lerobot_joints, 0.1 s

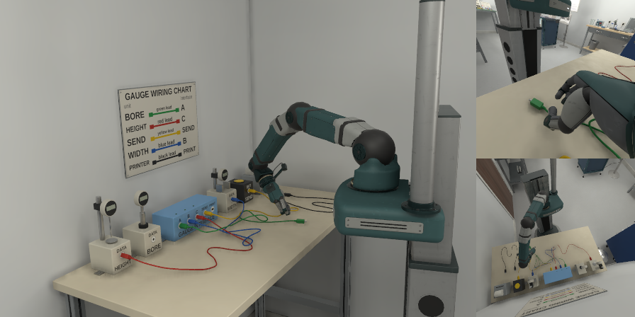R joints 42 73 61 93 -134, 373 -330 35, -52 -12 -85, -22 97 0, 11, tips 17 28 106, 17 65 108, 7 44 75. Torso joints 699. Base. Camera 9 1314 626, 32 -92 -22, -95 -32 -3
{"j1.pos": 42.1, "j2.pos": 73.4, "j3.pos": 60.8, "j4.pos": 93.3, "j5.pos": -134.1, "grip.pos": 12, "thumb_x.pos": 17.4, "thumb_y.pos": 28.4, "thumb_z.pos": 106.2, "index_x.pos": 17.5, "index_y.pos": 65.4, "index_z.pos": 107.5, "middle_x.pos": 6.5, "middle_y.pos": 43.6, "middle_z.pos": 74.5, "t1.pos": 698.7, "forward.pos": 0.0, "left.pos": 0.0, "turn_left.pos": 0.0}

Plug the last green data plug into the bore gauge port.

{"j1.pos": 42.4, "j2.pos": 73.4, "j3.pos": 61.3, "j4.pos": 92.8, "j5.pos": -134.1, "grip.pos": 11, "thumb_x.pos": 17.2, "thumb_y.pos": 28.6, "thumb_z.pos": 106.4, "index_x.pos": 17.3, "index_y.pos": 65.4, "index_z.pos": 107.6, "middle_x.pos": 6.5, "middle_y.pos": 43.7, "middle_z.pos": 74.7, "t1.pos": 698.6, "forward.pos": 0.0, "left.pos": 0.0, "turn_left.pos": 0.0}
